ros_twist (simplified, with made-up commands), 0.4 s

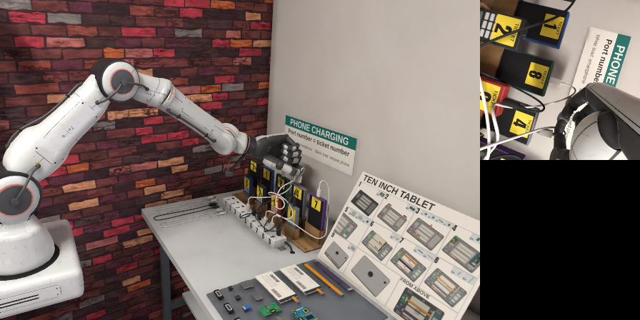R 914 15 213, 54 -75 -39, 82 57 3, 0, tips 24 56 155, 30 75 158, 9 64 89, -15 61 79, -31 59 72. Base. Camera 134 -944 662, 46 83 -32, 88 -48 3

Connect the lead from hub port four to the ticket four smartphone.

twist: {linear: {x: -0.004, y: -0.001, z: -0.011}, angular: {x: 0.13, y: -0.16, z: -0.06}}
gripper: {position: 0.000}
thumb: {thumb_x: 0.000, thumb_y: 0.000, thumb_z: 0.000}
index: {index_x: 0.000, index_y: 0.000, index_z: 0.000}
middle: {middle_x: 0.000, middle_y: 0.000, middle_z: 0.000}
ring: {ring_x: 0.000, ring_y: 0.000, ring_z: 0.000}
little: {little_x: 0.000, little_y: 0.000, little_z: 0.000}
cmd_vel: {linear: {x: 0.000, y: 0.000}, angular: {z: 0.000}}
